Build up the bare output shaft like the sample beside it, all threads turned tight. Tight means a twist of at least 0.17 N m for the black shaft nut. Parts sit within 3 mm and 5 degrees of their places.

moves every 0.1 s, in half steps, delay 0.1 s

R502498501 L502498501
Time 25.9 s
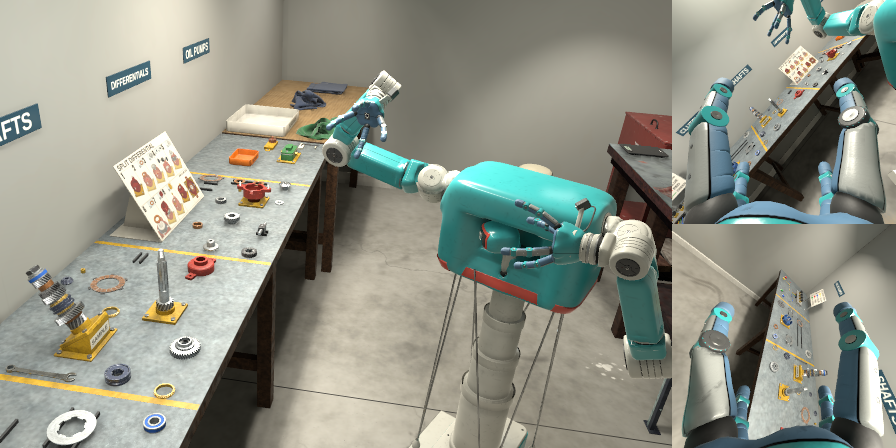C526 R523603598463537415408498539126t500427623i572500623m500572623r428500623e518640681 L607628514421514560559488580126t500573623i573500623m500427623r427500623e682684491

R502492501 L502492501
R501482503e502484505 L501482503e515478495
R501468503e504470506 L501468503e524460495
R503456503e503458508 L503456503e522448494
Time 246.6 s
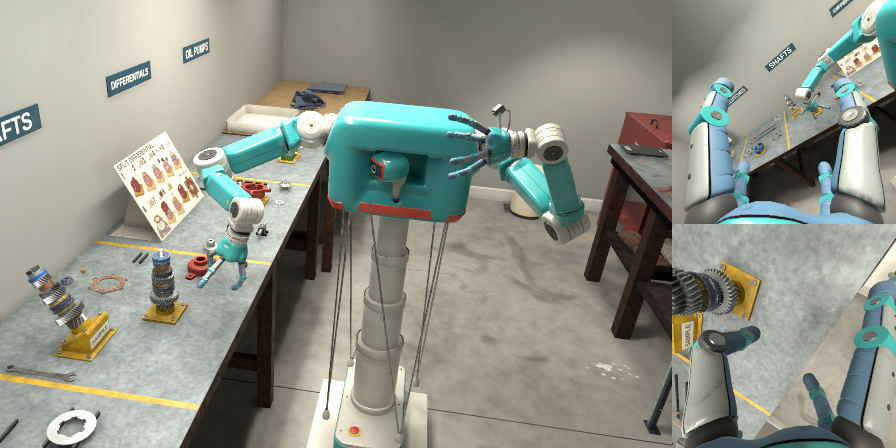C526 R441705581469595499583527451070t500458622i596500609m500541622r404500609e424650646 L576597561402514514512488599126t500573623i573500623m500427623r427500623e662648581

B481500500
B476500500
B470500500
B464500500
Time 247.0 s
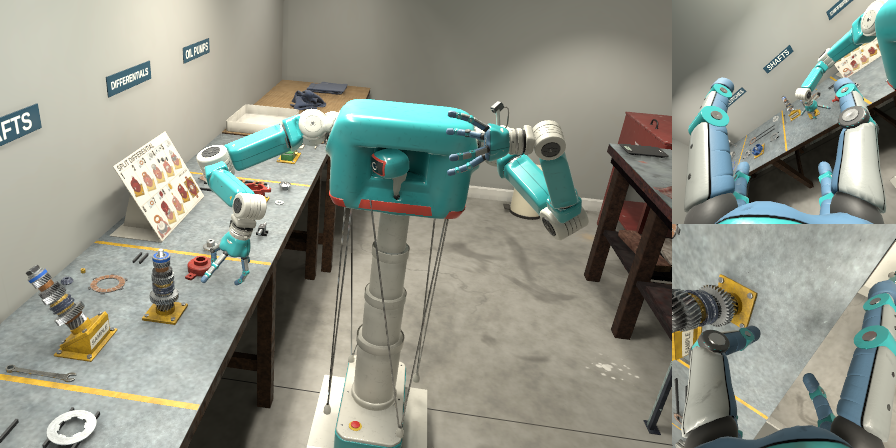C526 R442705589469595499583527451070t500458622i596500609m500541622r404500609e425650654 L578597569402514514512488599126t500573623i573500623m500427623r427500623e663648588

B460500500
B455500500
B450500500
R501496503 B446500500
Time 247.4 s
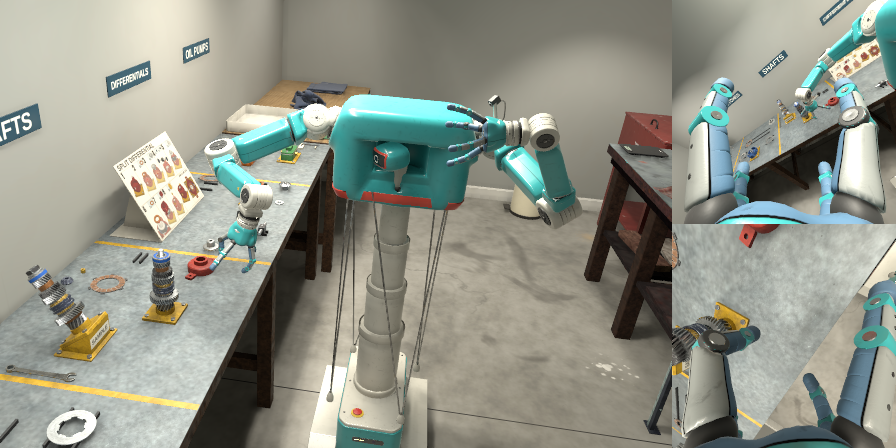C526 R444705606469595499583527451070t500458622i596500609m500541622r404500609e427650671 L580597586402514514512488599126t500573623i573500623m500427623r427500623e666648606

B443500501
B439500501
B436500501
B434500501
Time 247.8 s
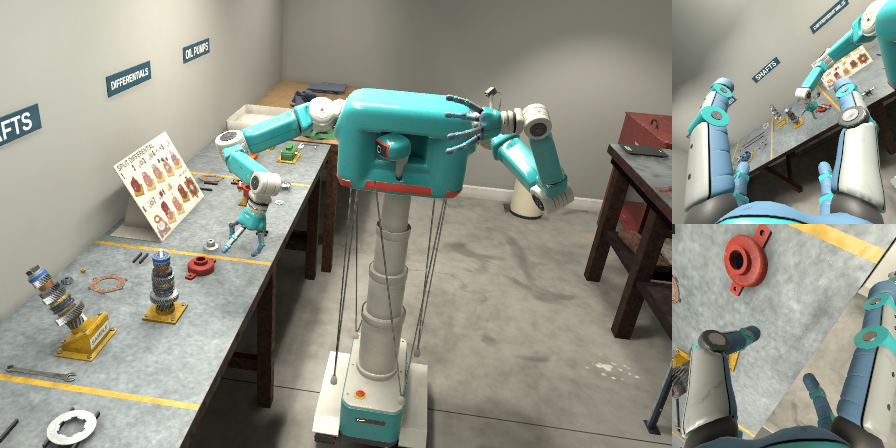C526 R448705631469595499583527451070t500458622i596500609m500541622r404500609e431650696 L584597611402514514512488599126t500573623i573500623m500427623r427500623e670648631

B431500501
B429500501
B428500501
B428500501
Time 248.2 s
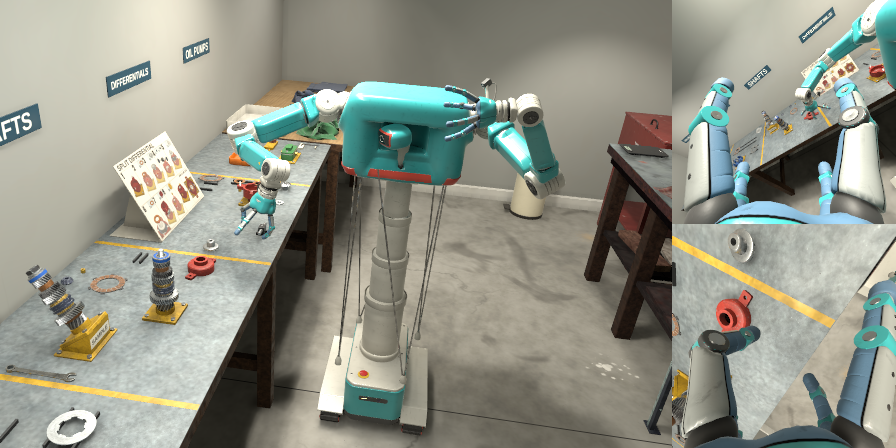C526 R453705661469595499583527451070t500458622i596500609m500541622r404500609e436650726 L589597641402514514512488599126t500573623i573500623m500427623r427500623e674648661

B427500501
B427500501
B428499501
B429499501
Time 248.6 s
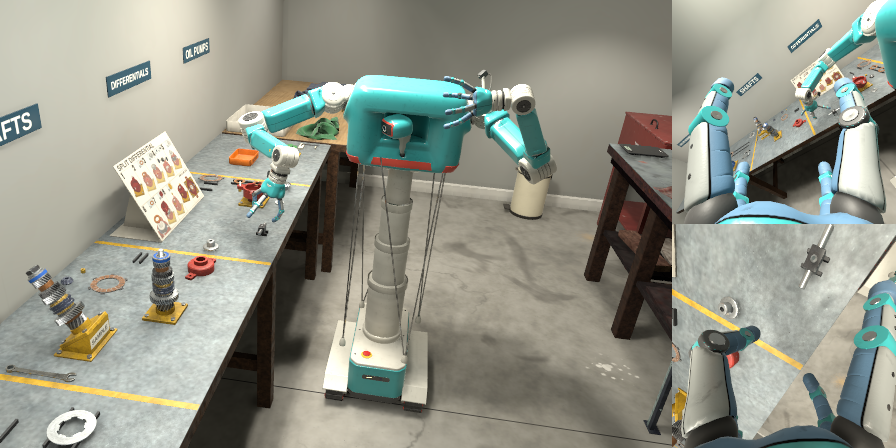C526 R457705689469595499583527451070t500458622i596500609m500541622r404500609e441650758 L593597669402514514512488599126t500573623i573500623m500427623r427500623e679648692

B431500499
B433500499
B435500499
B438500499
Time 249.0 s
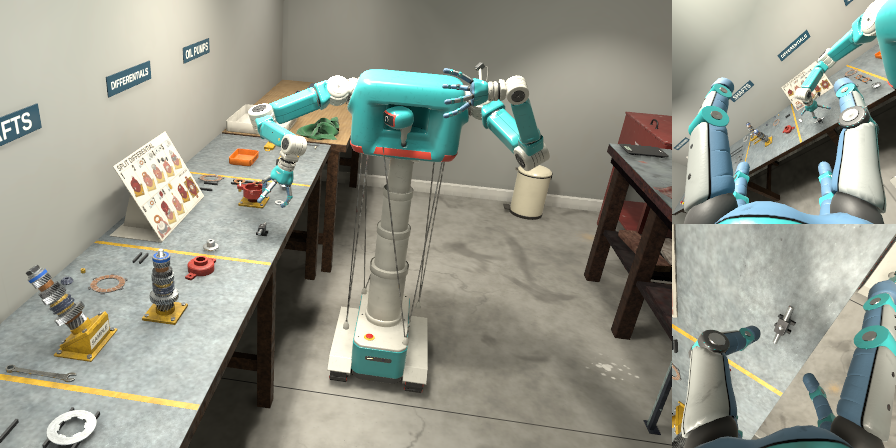C526 R463705723469595499583527451070t500458622i596500609m500541622r404500609e445650787 L599597704402514513512488599126t500573623i573500623m500427623r427500623e684648723

B441500499
B445500499
B449500499
B453500499
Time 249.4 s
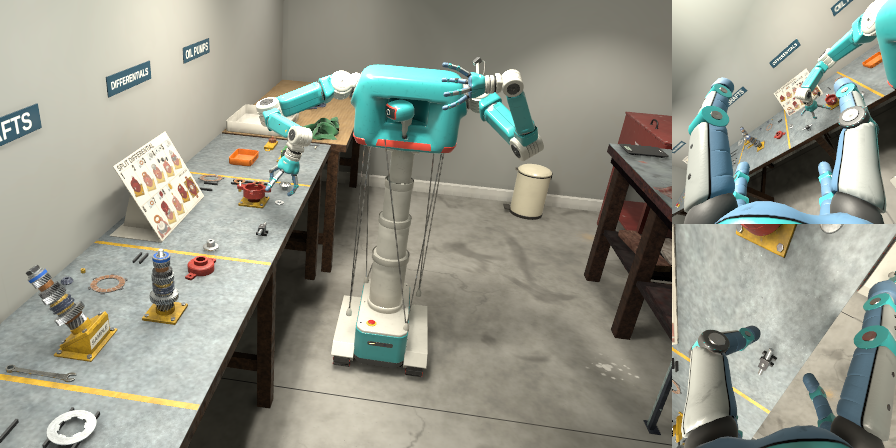C526 R467705749469595499583527451070t500458622i596500609m500541622r404500609e449650813 L602597730402514513512488599126t500573623i573500623m500427623r427500623e688648749

B458500499
B463500499
B468500499
B474500499
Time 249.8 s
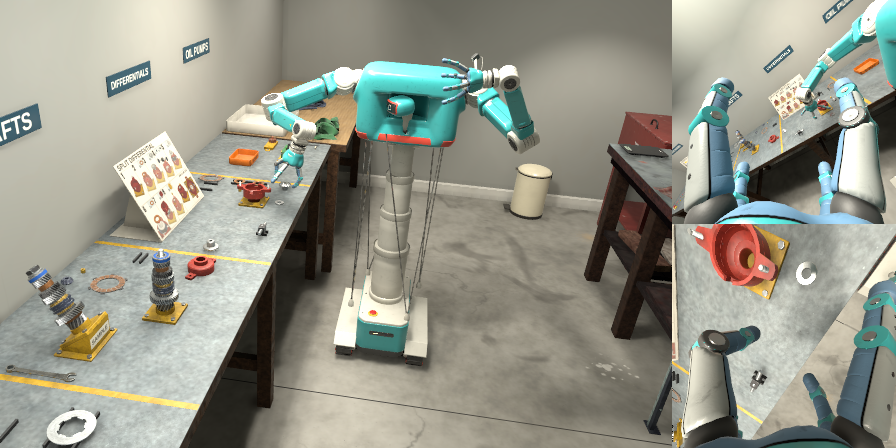C526 R469705768469595499583527451070t500458622i596500609m500541622r404500609e452650832 L605597749402514513512488599126t500573623i573500623m500427623r427500623e691648768

B479500499
B485500499
B491500500
B496500500
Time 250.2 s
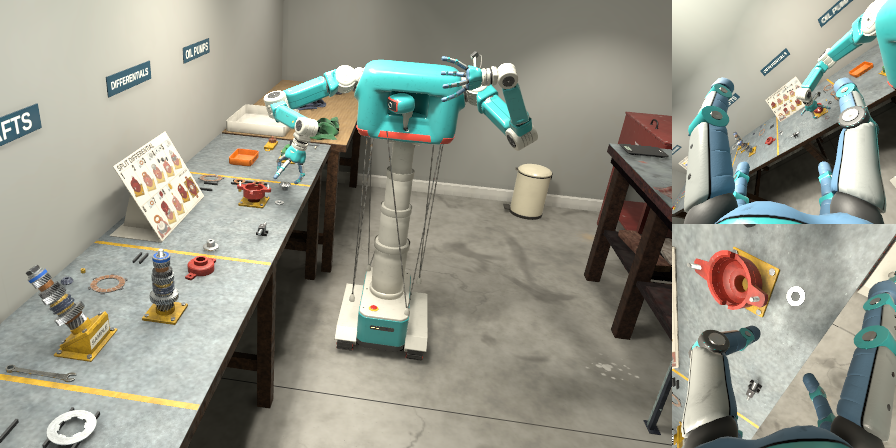C526 R471705777469595499583527451070t500458622i596500609m500541622r404500609e453650842 L607597758402514513512488599126t500573623i573500623m500427623r427500623e692648777

hold
hold
hold
hold
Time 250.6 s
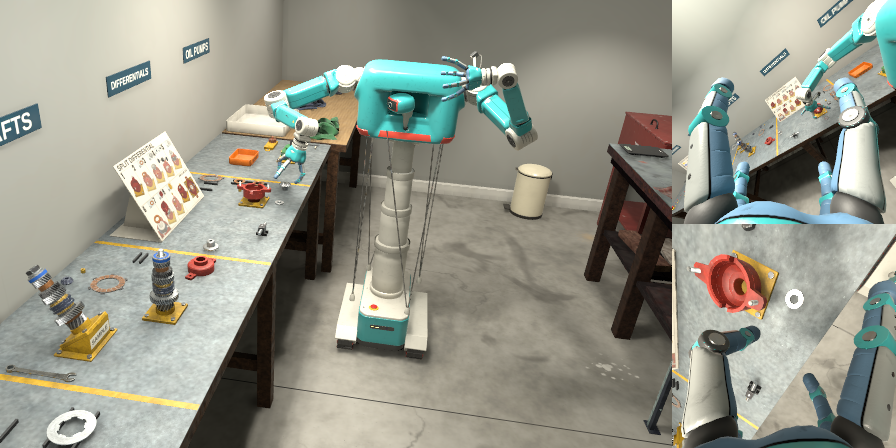C526 R471705778469595499583527451070t500458622i596500609m500541622r404500609e454650843 L607597759402514513512488599126t500573623i573500623m500427623r427500623e692648778

R508516497
R515536489499500502500
R518540488499502502500
R517534490
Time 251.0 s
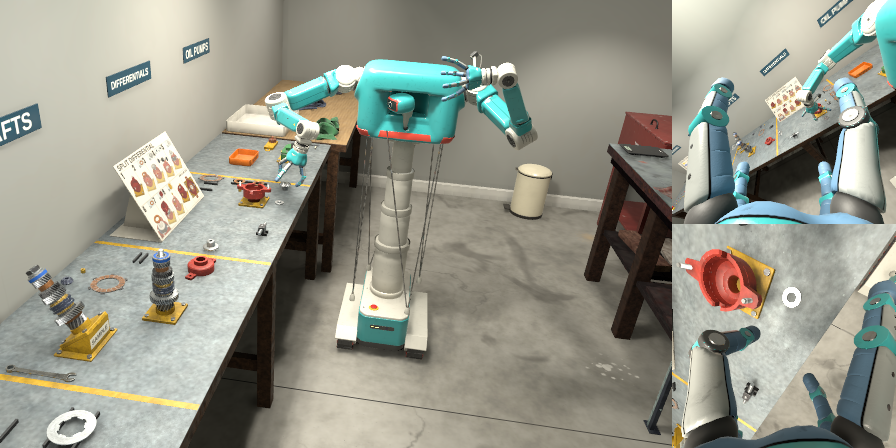C526 R473709777469595499583527451070t500458622i596500609m500541622r404500609e455652841 L607597759402514513512488599126t500573623i573500623m500427623r427500623e692648778

R510520496
hold
hold
hold
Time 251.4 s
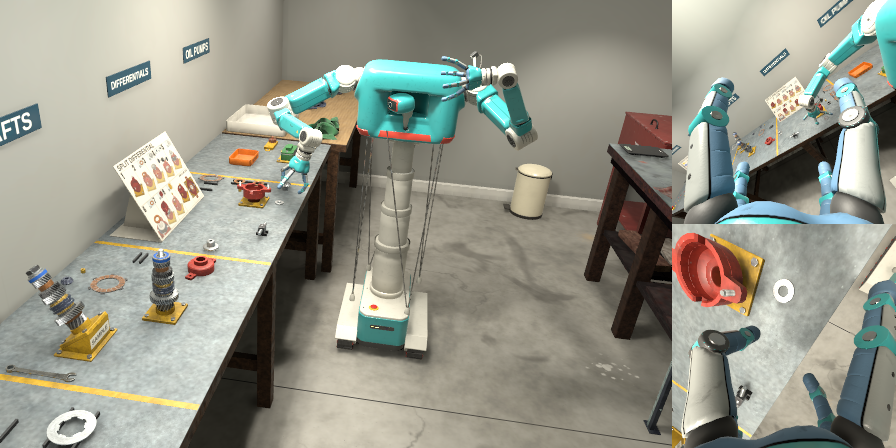C526 R475714775468595499583527451070t500458622i596500609m500541622r404500609e457655839 L607597759402514513512488599126t500573623i573500623m500427623r427500623e692648778

R494512515501500487500
R489528528500500474500
R484536534498500467500
R486540535499498465500
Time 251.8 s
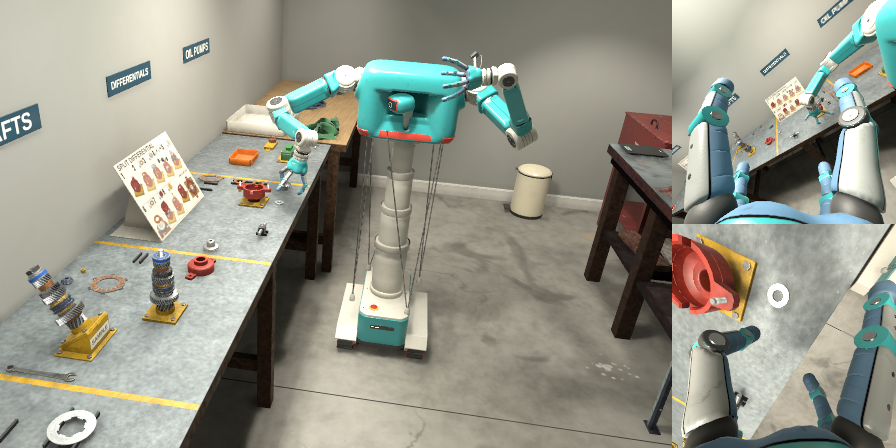C526 R474718778477597499585519451070t500458622i596500609m500542622r404500609e456656844 L607597759402514513512488599126t500573623i573500623m500427623r427500623e692648778

R489542528501498472500
R492544519501500481500
R495548511500500489500
R498548506
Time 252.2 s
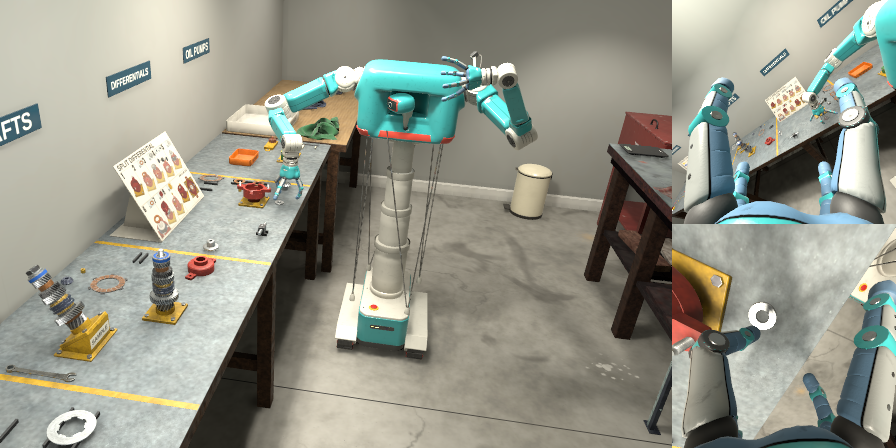C526 R472727784498600500587502451070t500458622i596500609m500542622r404500609e454657852 L607597759402514513512488599126t500573623i573500623m500427623r427500623e692648778

R501538503
R502522501
R500510500
hold
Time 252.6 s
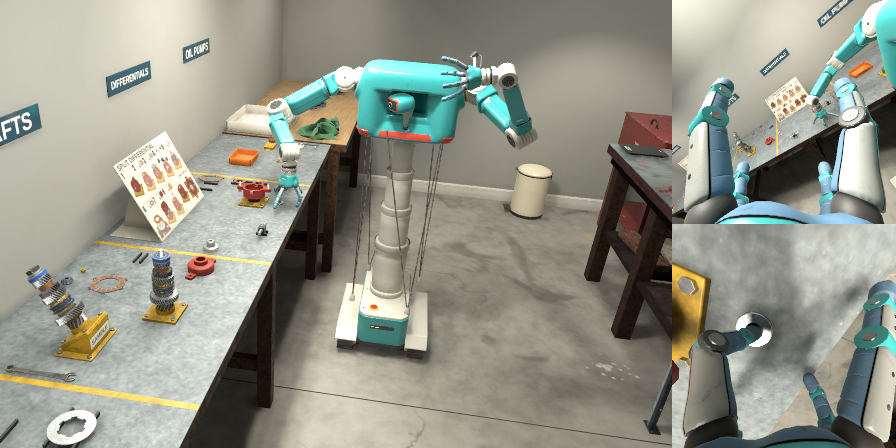C526 R472736784500600500587500451070t500458622i596500609m500542622r404500608e456661852 L607597759402514513512488599126t500573623i573500623m500427623r427500623e692648778

hold
R511496505
R520496508
R521496511
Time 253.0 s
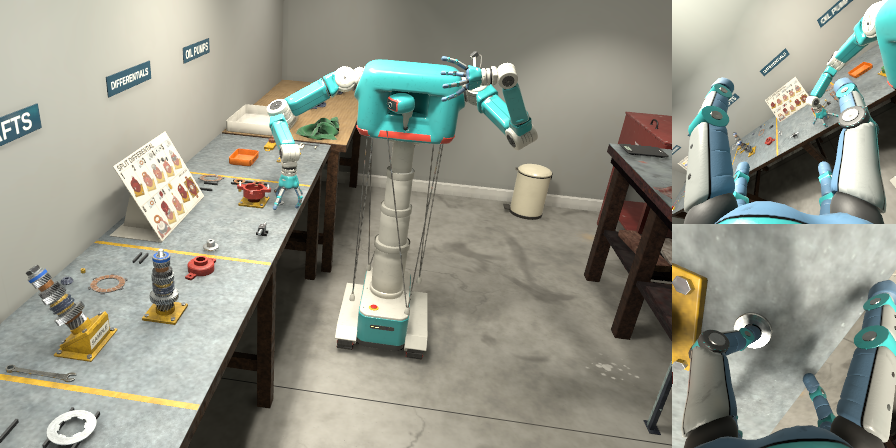C526 R472737785500600499587500451070t500458622i596500609m500542622r404500608e456662852 L607597759402514513512488599126t500573623i573500623m500427623r427500623e692648778

R522496509
R522498509
R522496509
R514486508
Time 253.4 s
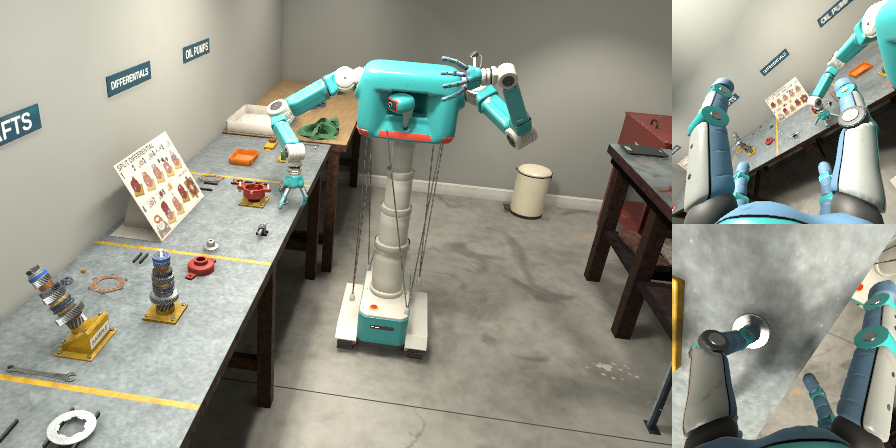C526 R477736786500600499587500451070t500458622i596500609m500542622r404500608e456662853 L607597759402514513512488599126t500573623i573500623m500427623r427500623e692648778

R505478504
R499482502
hold
hold
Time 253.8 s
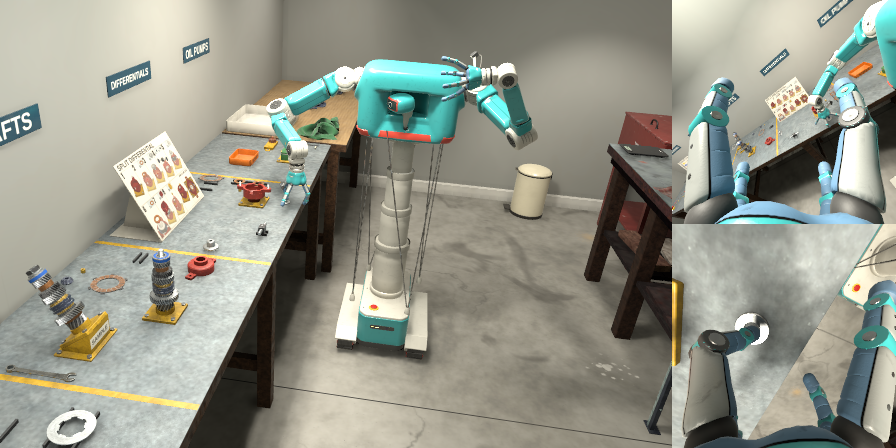C526 R479733787500600500587500451070t500458622i596500609m500542622r404500609e456661854 L607597759402514513512488599126t500573623i573500623m500427623r427500623e692648778

hold
R483498510t500506495m500492492
R464500520t500510491m500489489
R457500526t500512492m500493497
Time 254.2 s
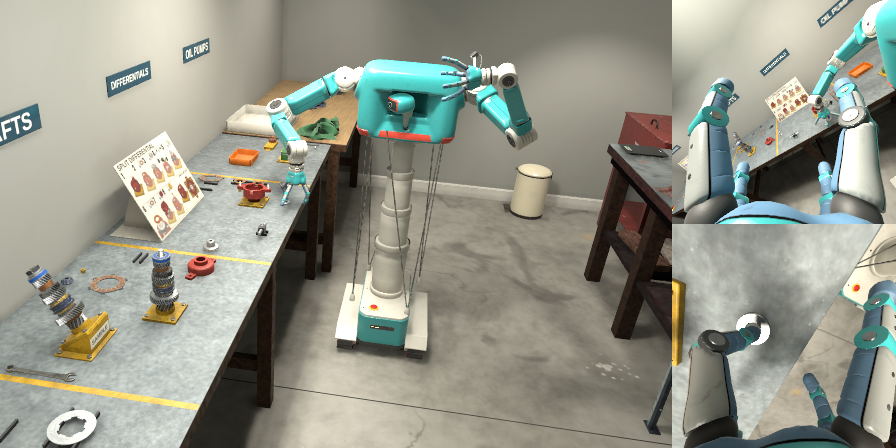C526 R478733788500600500587500451067t500459621i596500609m500540621r404500608e455661855 L607597759402514513512488599126t500573623i573500623m500427623r427500623e692648778

R462500525t500515495i497500503m500483495r503500503
R477498514t500499500i501500500m500499497r499500500
R491498505t500496500m500500495
Rt500494498i501500499r499500499
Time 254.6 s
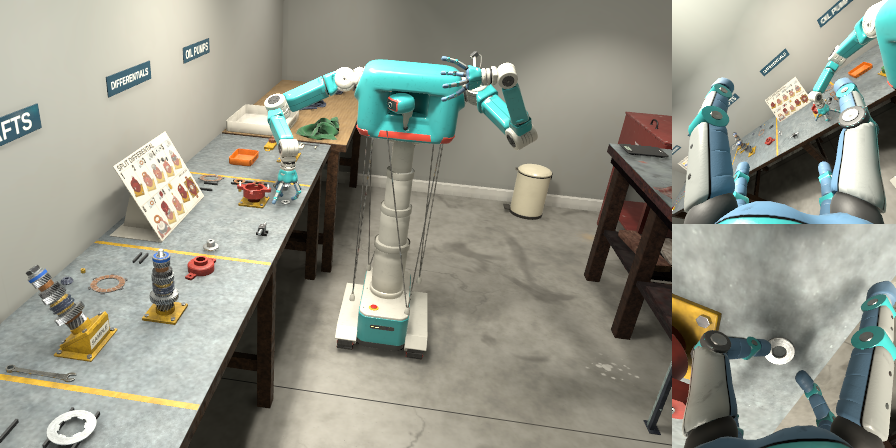C526 R470734792500600500587500451038t500474614i595500609m500525614r405500609e453657859 L607597759402514513512488599126t500573623i573500623m500427623r427500623e692648778

Rt500499497
R500500500t500501498
R498514499t500501499
R494528498500502500500
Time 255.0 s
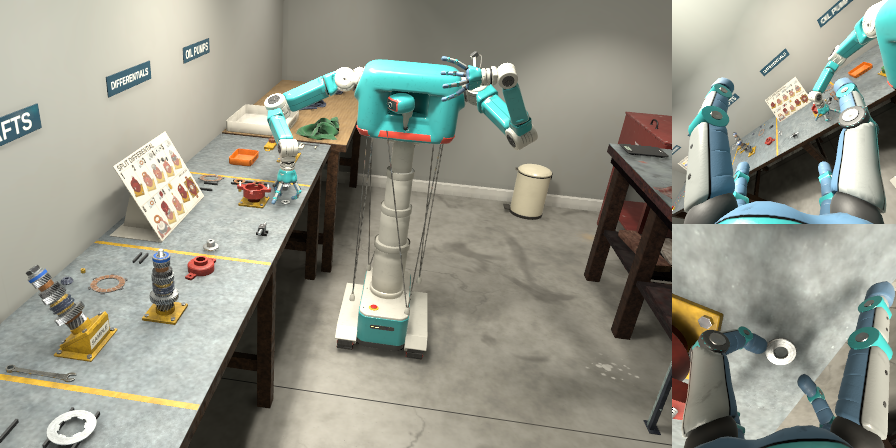C526 R470734792500600500587500451049t500468612i595500610m500530611r405500610e453657859 L607597759402514513512488599126t500573623i573500623m500427623r427500623e692648778

R496528498
R498520499
R499508502
hold
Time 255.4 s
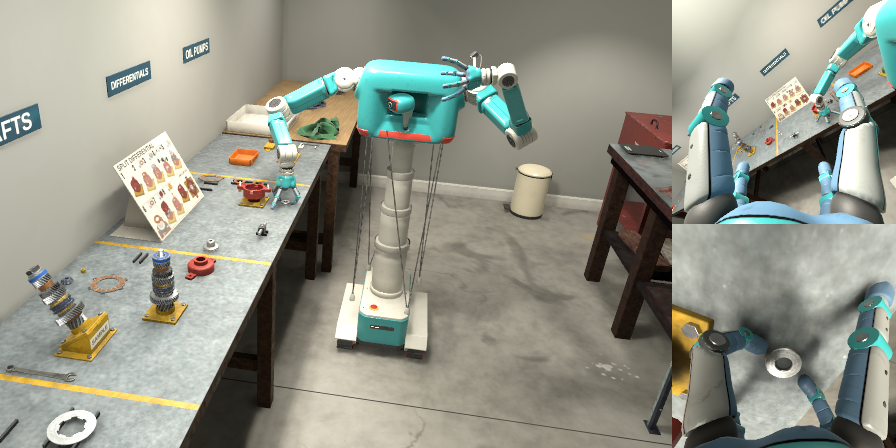C526 R469740792500600500587500450048t500470611i595500610m500531611r405500610e454661858 L607597759402514513512488599126t500573623i573500623m500427623r427500623e692648778

R501502503m500500501
hold
Rt500503501m500496501
Rt500504501m500495501
R501500503
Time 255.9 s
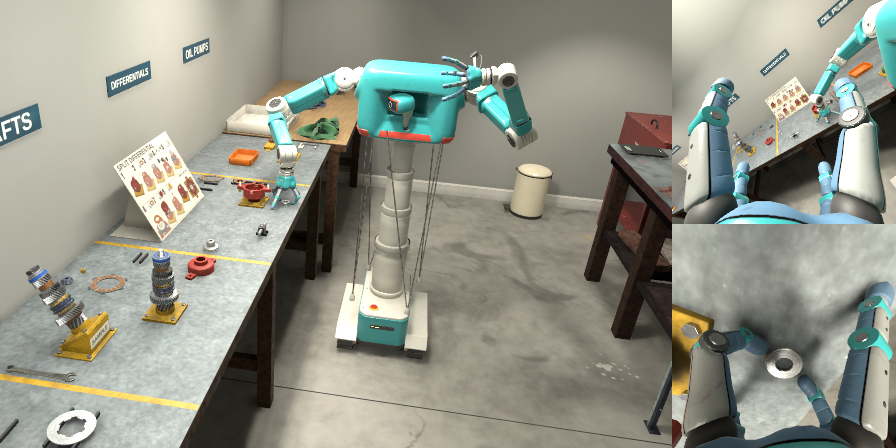C526 R469740792500600499587500451047t500470611i595500610m500530611r405500610e454661858 L607597759402514513512488599126t500573623i573500623m500427623r427500623e692648778

Rt500504500m500495500
R501498503t500505500m500495500
Rt500505500m500495500
Rt500499500m500500501
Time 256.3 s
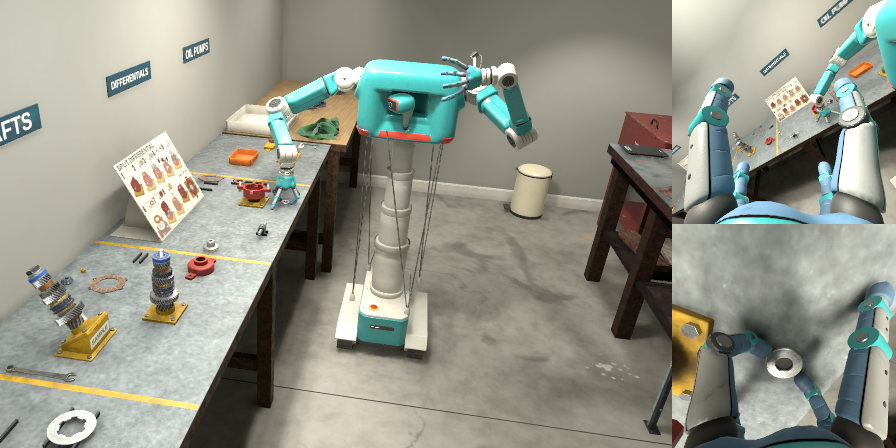C526 R469740792500600500587500451036t500475611i595500610m500524611r405500610e454661858 L607597759402514513512488599126t500573623i573500623m500427623r427500623e692648778

Rt500500499i500500499m500497498r500500499
Rt500502498i498500502m500494497r502500502
Ri495500504m500495497r505500504
Rt500504499i495500504m500495498r505500504
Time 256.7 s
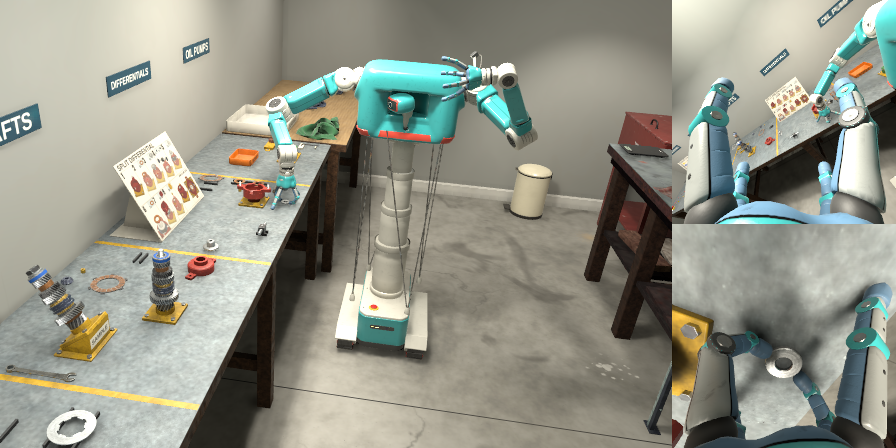C526 R469740792500600500587500451034t500475611i594500611m500523611r407500611e454661858 L607597759402514513512488599126t500573623i573500623m500427623r427500623e692648778

Ri495500504
Ri495500504r505500503
Rr504500503
Rr505500503
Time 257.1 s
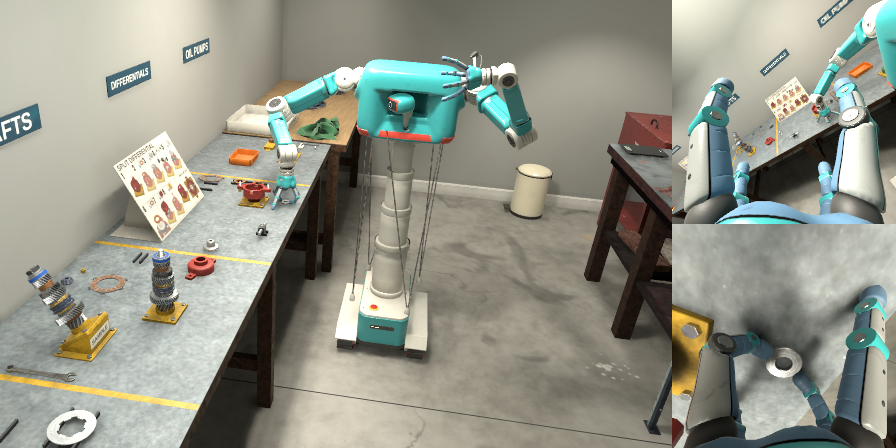C526 R469740792500600500587500451033t500476611i592500613m500523610r409500613e454660858 L607597759402514513512488599126t500573623i573500623m500427623r427500623e692648778

Rt500504498m500495498r506500504
R499496502i498500501r503500502
R499490502i499500500r503500502
R499484502i501500499m500494498r501500501
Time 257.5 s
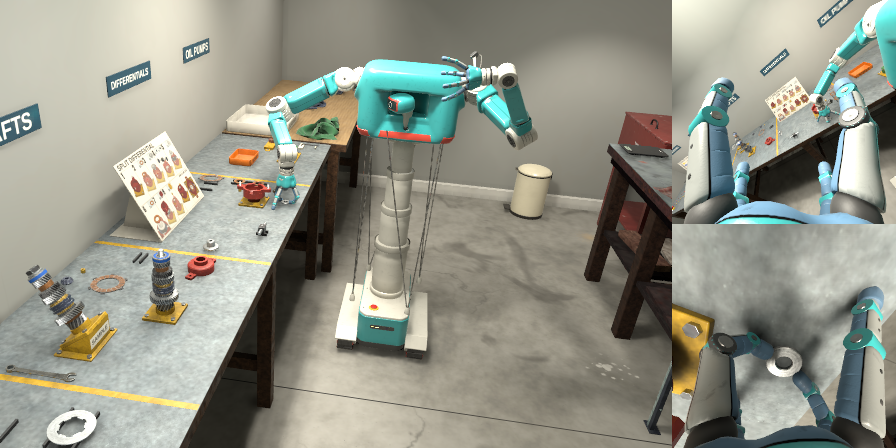C526 R469739792500600500587500451033t500477611i591500613m500523610r411500614e454660858 L607597759402514513512488599126t500573623i573500623m500427623r427500623e692648778

R500476500t500504498m500493497
R500460500
R500444500500498500500t500506497m500491496
R498438499501492503500t500507497i502500498m500490495
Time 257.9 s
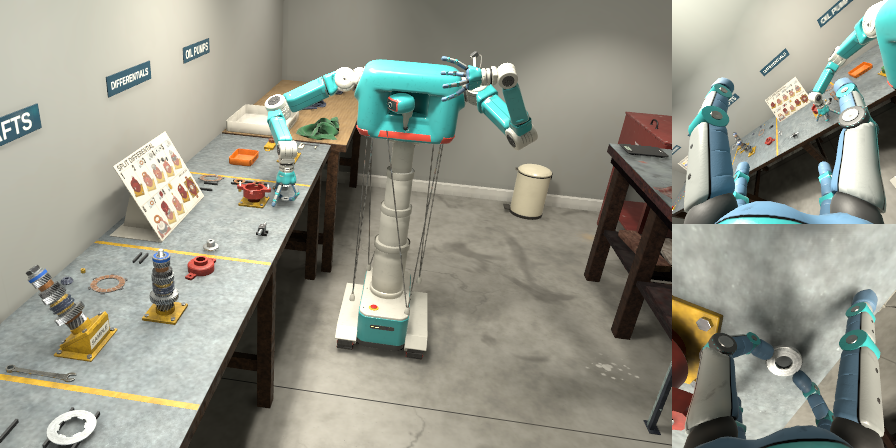C526 R469734792500600500587500451032t500477611i588500615m500523611r412500616e453658859 L607597759402514513512488599126t500573623i573500623m500427623r427500623e692648778

R494442498502486505500
R489442495501478507500t500508496m500488494
R484442491501470509500t500509495i502500498m500487493
R484442491502466512500i502500498m500486492r501500500
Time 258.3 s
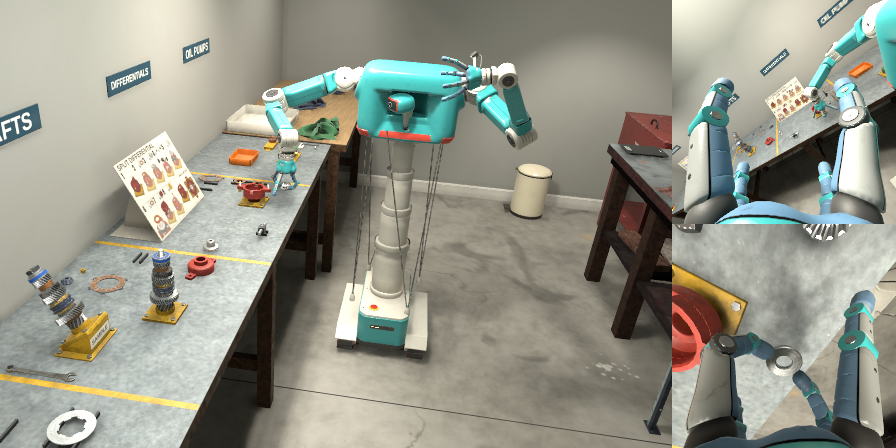C526 R467722791496600500592504460032t500477611i586500616m500523611r413500616e450650858 L607597759402514513512488599126t500573623i573500623m500427623r427500623e692648778

R484442491502466512500
R483442493502466512500t500510494i502500498m500484491r502500501
R483444493502466512500t500511493m500483490r505500503
R484444491502466512500
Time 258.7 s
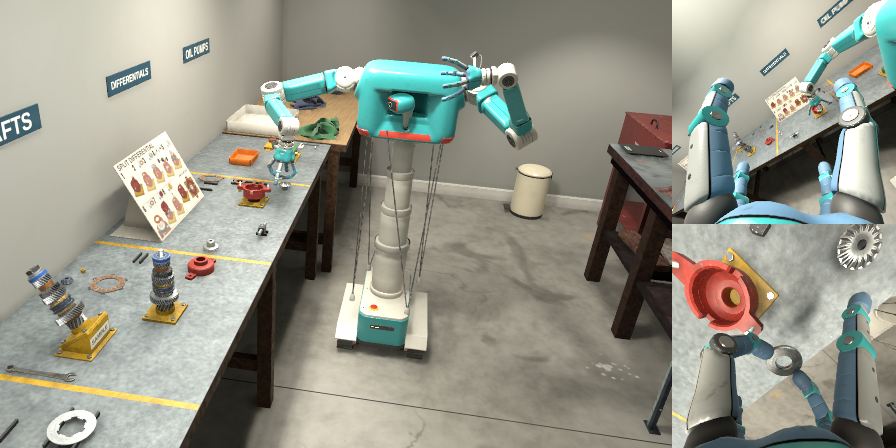C526 R464711789489599500598511482032t500477611i585500618m500523611r414500616e448642857 L607597759402514513512488599126t500573623i573500623m500427623r427500623e692648778

R481444492502466512500t500512493i502500498m500482489r506500503
R480444490502466512500t500513492m500481488r505500502
R479446489500468511500i502500499r504500502
R476450490500468511500m500480487r503500502
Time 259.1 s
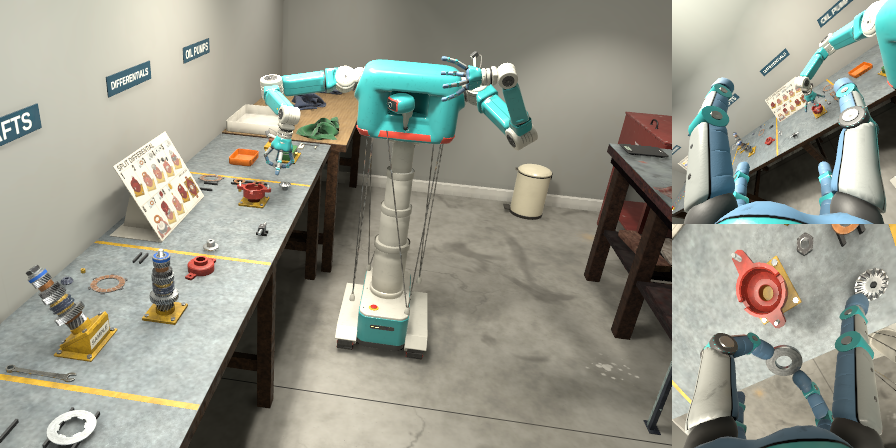C526 R459698786480598497597521511032t500477611i583500619m500523611r420500620e447635856 L607597759402514513512488599126t500573623i573500623m500427623r427500623e692648778

R475450488502466512500
R471452486502466512500
R469456485502466512500r502500501
R466458484502466512500
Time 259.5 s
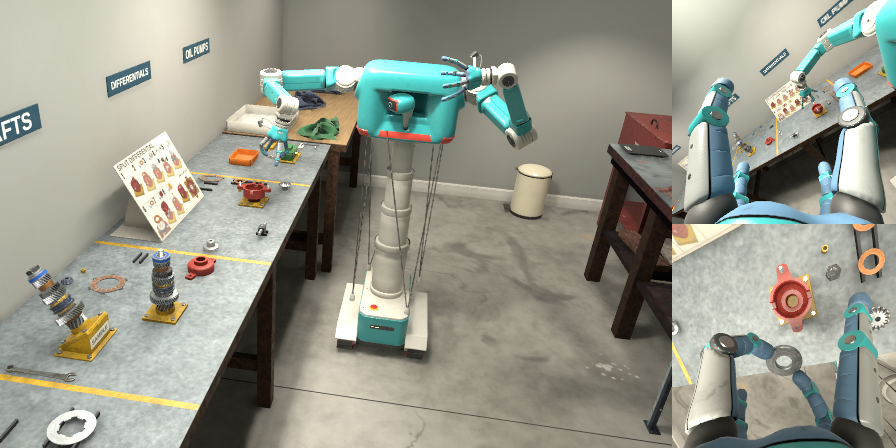C526 R453687783473596491589528535032t500477612i585500618m500523611r423500621e446629857 L607597759402514513512488599126t500573623i573500623m500427623r427500623e692648778

R464460483500468511500
R467466486500472511500
R474474489501478509500
R485484494500488504500
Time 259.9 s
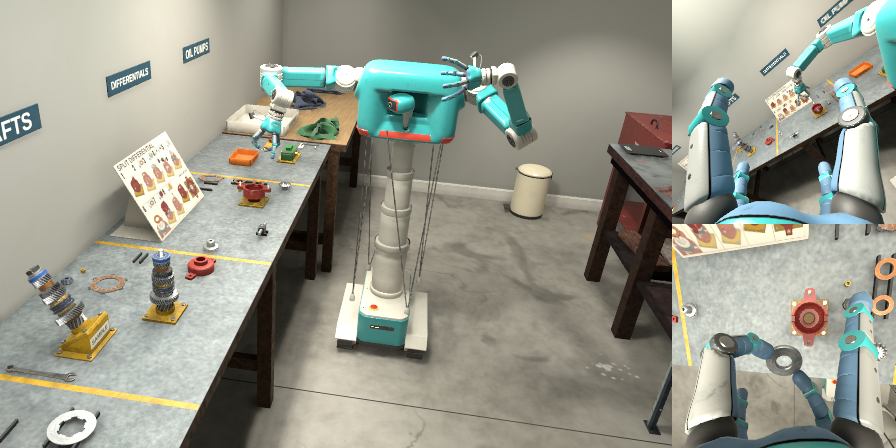C526 R445679779468594485576535556032t500477612i585500617m500523611r424500622e446624858 L607597759402514513512488599126t500573623i573500623m500427623r427500623e692648778

R496494498
hold
hold
hold
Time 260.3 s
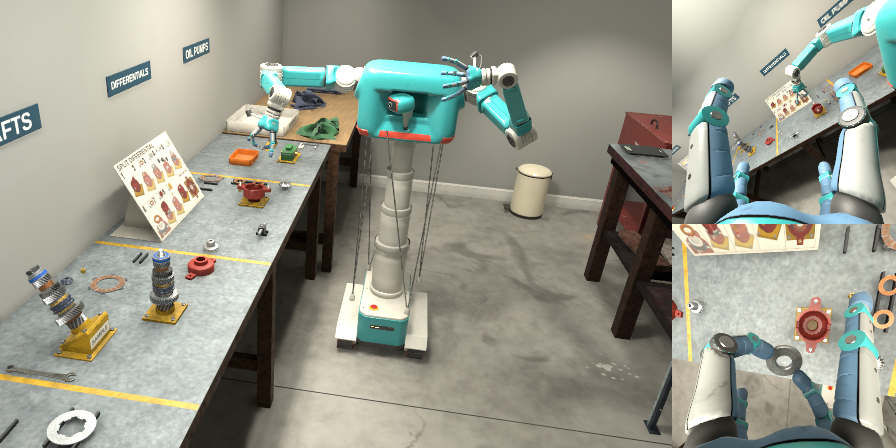C526 R443677778467593483572536560032t500477612i585500617m500523611r424500622e446623858 L607597759402514513512488599126t500573623i573500623m500427623r427500623e692648778

hold
R501498503
hold
R501498503
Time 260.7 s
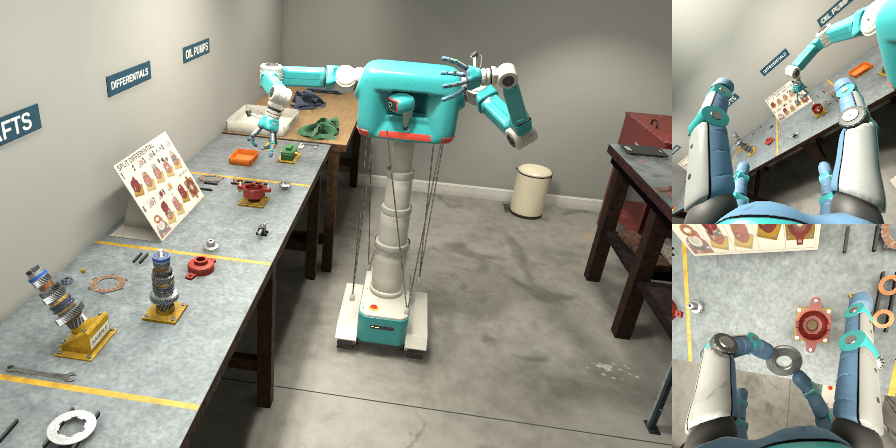C526 R443678778467593483572536560032t500477612i585500617m500523611r424500622e446623858 L607597759402514513512488599126t500573623i573500623m500427623r427500623e692648778

hold
hold
hold
B503500500
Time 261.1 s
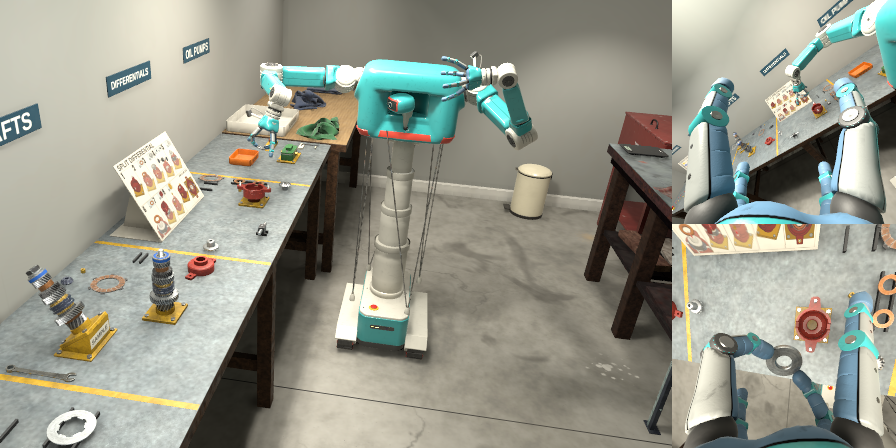C526 R443678778467593483572536560032t500477612i585500617m500523611r424500622e446623858 L607597759402514513512488599126t500573623i573500623m500427623r427500623e692648778

B508500500
B514500500
B520500500
B526500500
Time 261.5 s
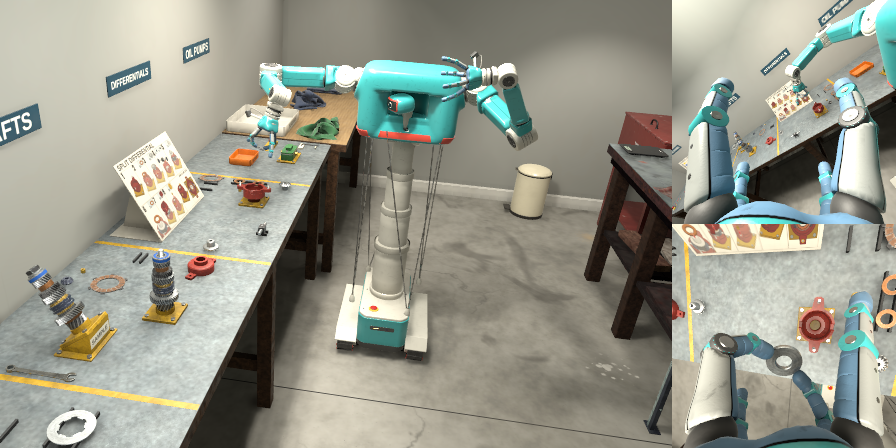C526 R443677775467593483572536559032t500477612i585500617m500523611r424500622e445623854 L606597756402514513512488599126t500573623i573500623m500427623r427500623e692648775

B531500500
B536500500
B542500500
B547500500
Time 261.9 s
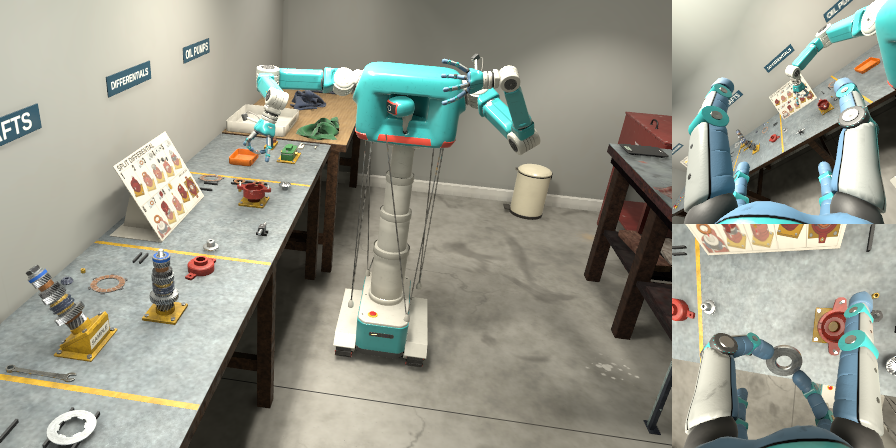C526 R441678762467593483572536559032t500477612i585500617m500523611r424500622e443623841 L604597742402514513512488599126t500573623i573500623m500427623r427500623e690648761

B552500500
B555500500
B559500500
B563500500
